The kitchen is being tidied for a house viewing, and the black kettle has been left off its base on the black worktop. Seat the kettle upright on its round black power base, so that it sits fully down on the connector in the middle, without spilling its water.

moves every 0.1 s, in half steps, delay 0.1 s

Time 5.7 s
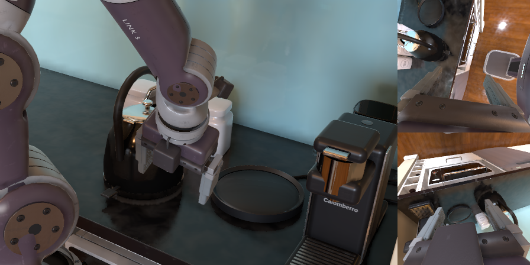C526 R496603424494590543411476538094e461499373 L420589462541590512459530414094e367499404

hold
R498498504501498498500
R497496510500492496500
R494492520502484492500
R493488530502478488500
R494484537503472486500
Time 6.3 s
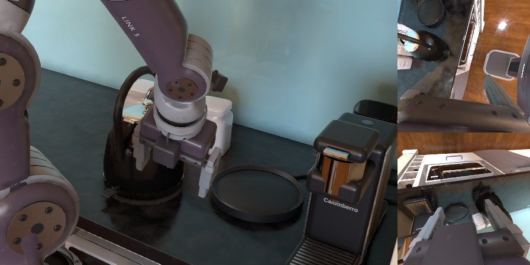C526 R495602428495590543406482528094e460499373 L420589462541590512459530414094e367499404

R493484539504468484500
R490484540504468484500
R490484540504470484500
R492484541505470482500
R492484541503470481500
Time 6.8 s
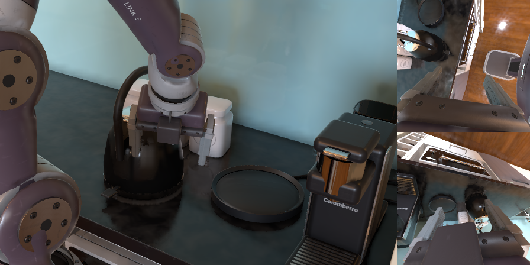C526 R493598439497589545400497499094e461499375 L420589462541590512459530414094e367499404

R490484540502468483500
R490484540504468484500
R492484541504470484500
R492486541502470483500
R492486541503470481500
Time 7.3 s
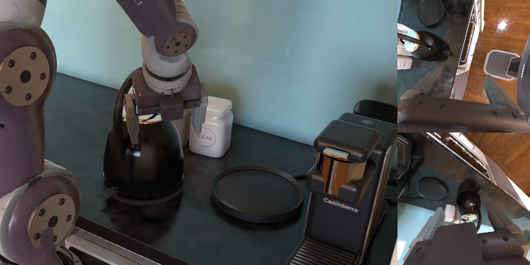C526 R491594449498589546405512472094e461500377 L420589462541590512459530414094e367499404

R492486541503470481500
R490486540502468483500
R490486540502468483500
R492486541503470481500
R492488541503470481500
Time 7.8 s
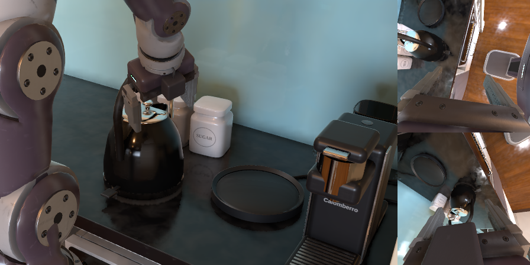C526 R488591462500588547423530444094e463500383 L420589462541590512459530414094e367499404

R490486540502470483500
R490486540502470483500
R490488540503470481500
R490490540503470481500
R492488541503470481500
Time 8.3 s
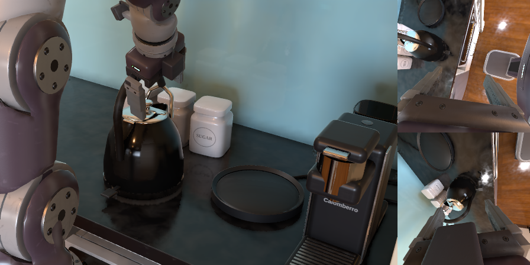C526 R485588473501587549449542425094e464501389 L420589462541590512459530414094e367499404

R492488541501470480500
R492490541501470482500
R490490540502470483500
R492490541503470481500
R492490541501470480500
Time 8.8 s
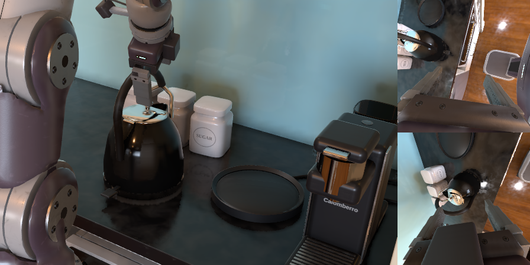C526 R483585485502586550481550415094e464504396 L420589462541590512459530414094e367499404

R490490540501472480500
R490492540501470480500
R492494541501470480500
R492494541501470480500
R489494542501472480500
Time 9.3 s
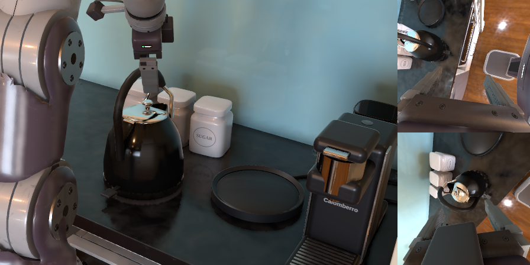C526 R481584497503586551515550415094e464507405 L420589462541590512459530414094e367499404

R490494540501472480500
R490496540501470480500
R492498541501470480500 L499498497
R492498541501472480500
R490498540501472480500
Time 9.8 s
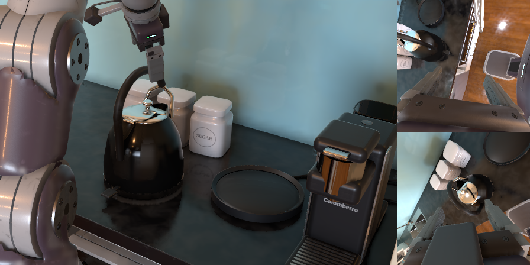C526 R478583509505585553547545424094e464511413 L420589462541590512459530414094e367499404

R490500540501470480500
R492502541500470479500
R492502536501474480500
R492502532502476483500
R494500524500482487500
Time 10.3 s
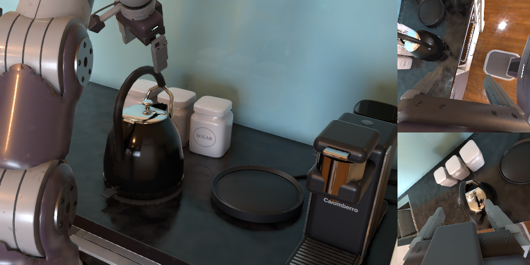C526 R475584520506584554573534440094e463517421 L420589462541590512459530414094e367499404

R497500514500488491500
R499500506
hold
hold
hold
hold
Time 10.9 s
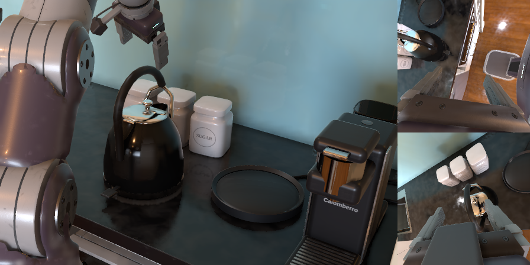C526 R475585522506584555577531444094e463519424 L420589462541590512459530414094e367499404

R500498496
R499496493
hold
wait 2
R500502500
R502514505
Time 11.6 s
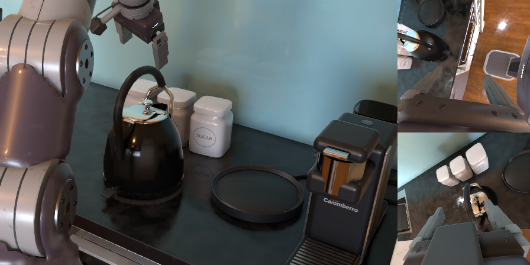C526 R475585522506584555577531444094e463519423 L420589462541590512459530414094e367499404

R505528512
R507544520
R508556527
R507554524
R506542519
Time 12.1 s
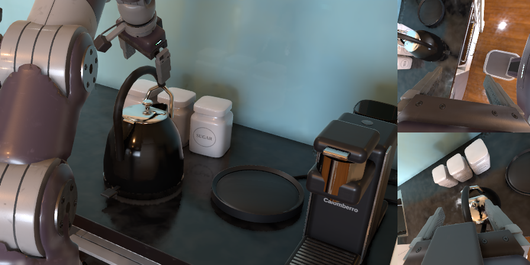C526 R477597528506584554577531444094e464527431 L420589462541590512459530414094e367499404

R503528511
R502516505
hold
R501500498
hold
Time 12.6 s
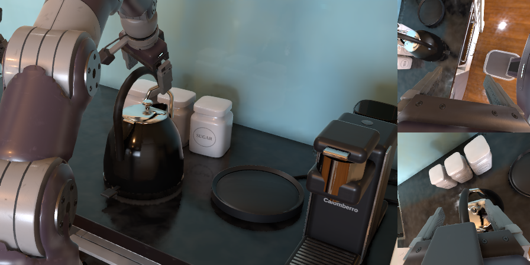C526 R477602530506584555577531444094e465530433 L420589462541590512459530414094e367499404

hold
R499498497500500500460
R499498497500500500460
R499498497500500500460 L499498497
R499498497500500500460
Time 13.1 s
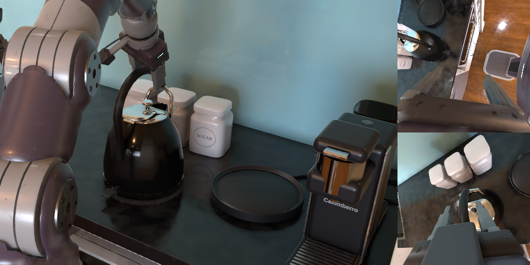C526 R477602530506584554577531444043e465530433 L420589462541590512459530414094e367499404

R499498497500500500460
R499496497501500498477
hold
R499488497500500500500
R499478497
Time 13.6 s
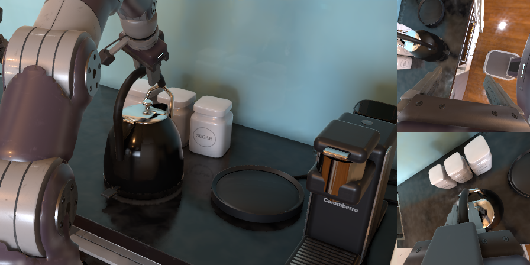C526 R477602530506584554577530444023e465530433 L420589462541590512459530414094e367499404

R502460496
R507442495
R516436488502504501500
R525430484502506501500
R536440483500506500500
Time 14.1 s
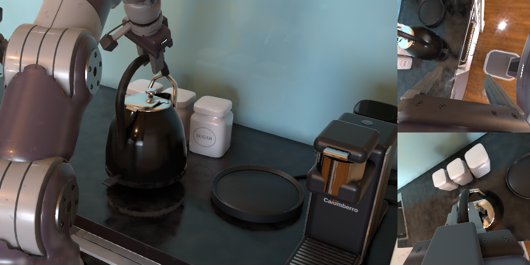C526 R481591529508583555576531442023e465526430 L420589462541590512459530414094e367500404

R547458484500508500500
R560476482500510500500
R568484480500512500500
R579488476499516502500
R588488472499518502500
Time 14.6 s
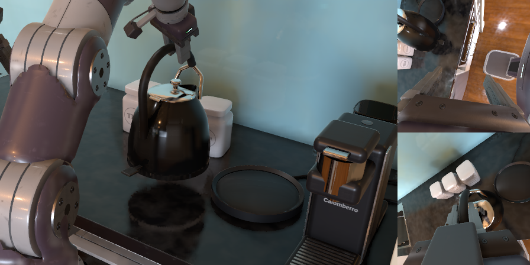C526 R498587526513583554569531435023e472526428 L420589462541590512459530414094e367500404

R596488470498518499500
R598490469498518499500
R597490471500518500500
R592490472500518500500
R582490474500516500500
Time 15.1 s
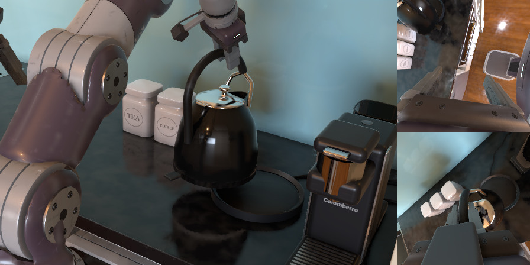C526 R525587520522584550557531424023e483530428 L420589462541590512459530414094e367500404

R571490477500514500500
R561496480500512500500
R549502481500510500500
R537504486500508500500
R527502487500506500500
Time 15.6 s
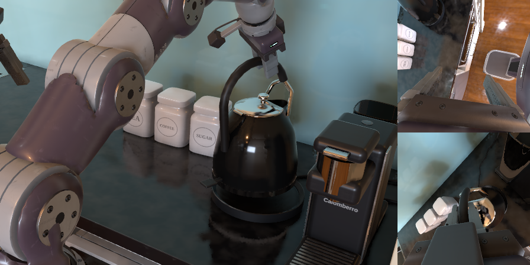C526 R543589516527584548549531418023e491536428 L420589462541590512459530414094e367500404

R516500491500504500500
R507496490
R500492491
hold
hold
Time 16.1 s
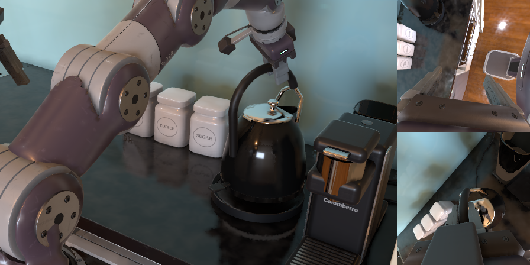C526 R546591515528583547547531417023e493538429 L420589462541590512459530414094e367500404

hold
hold
hold
R491488495
R489486494
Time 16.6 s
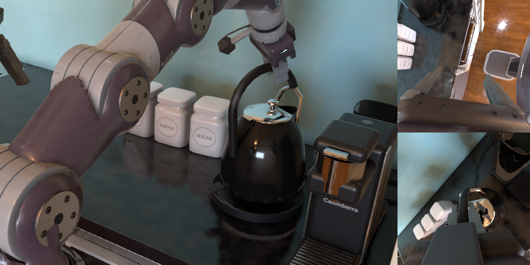C526 R546591516528583547547531417023e492538429 L420589462541590512459530414094e367500404

hold
hold
hold
hold
R497492494
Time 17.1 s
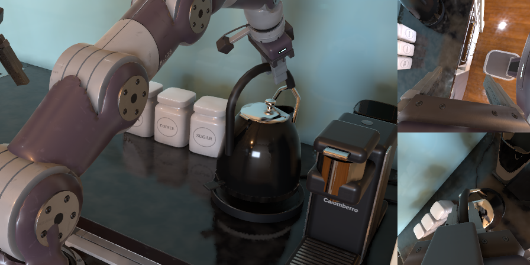C526 R545591515528583547547531417023e492537429 L420589462541590512459530414094e367500404

R495494493
R494498490
R492502489
R494506490
R496506491
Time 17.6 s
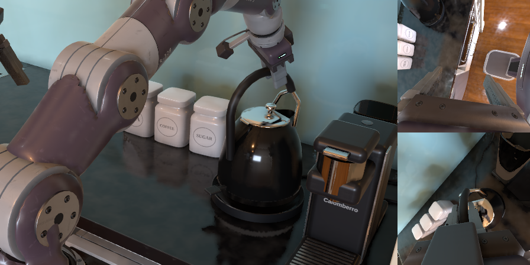C526 R545594515528583547547531418023e492537428 L420589462541590512459530414094e367500404

R495506493
R495506493
R495504493
R495504493
R494506494497500501500
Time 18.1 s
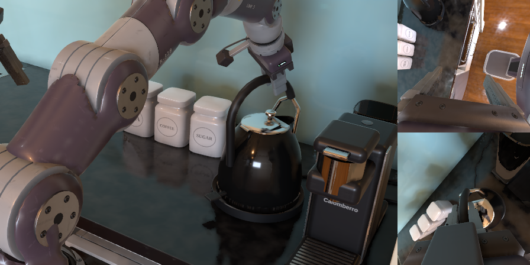C526 R546597514528583548547531418023e492537428 L420589462541590512459530414094e367499404

R494508494
R494510494
hold
R494508494
hold
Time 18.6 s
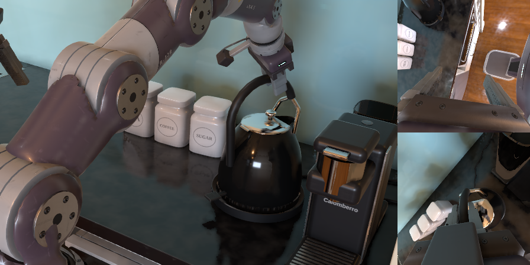C526 R546597514528583548547531417023e493538428 L420589462541590512459530414094e367499404

hold
R493514496500500500540
R494512494500500500540
R496506495497500501540
R497498496497500501531
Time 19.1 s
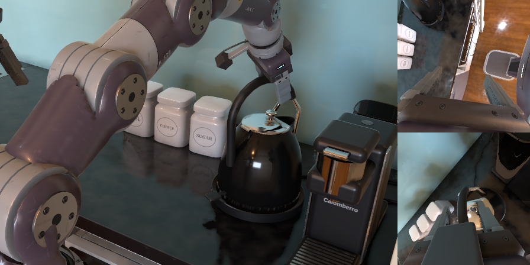C526 R545598514528583547547531417074e493538429 L420589462541590512459530414094e367499404

R497494494
R492486489500500500500
R488470480
R483456473
R478448465
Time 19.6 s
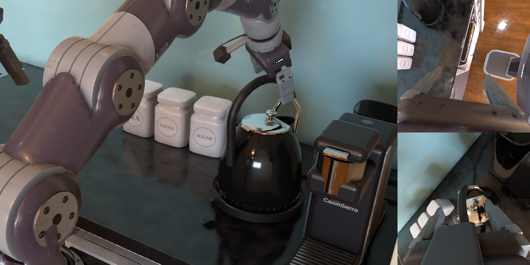C526 R544594511528583547547531417094e491534427 L420589462541590512459530414094e367499404

R474446459
R471450453
R468456449
R468462446
R468468446
